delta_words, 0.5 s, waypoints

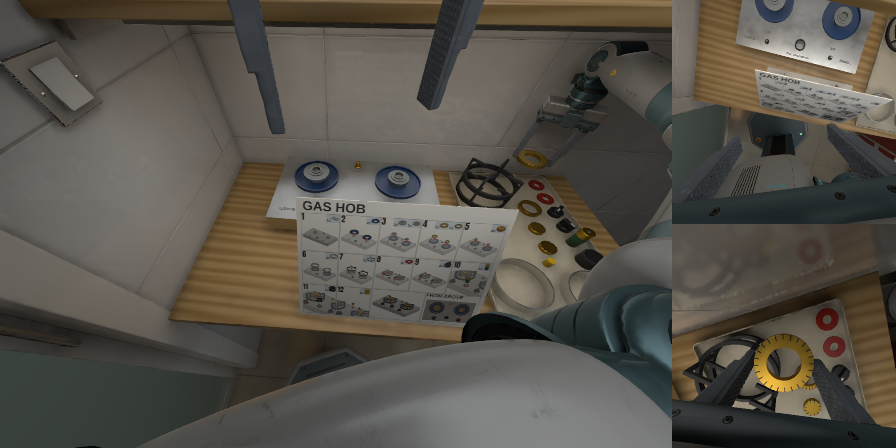R 624 444 593, 1 100 1, 87 0 -50, 85. L 18 90 196, 1 100 0, 96 -1 27, 128. Base. Camera 585, 0 80 60, 100 0 0

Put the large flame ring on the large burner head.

R left 217 up 8 near 3 cw 6 close 13 L right 0 tipaway 0 B500500500
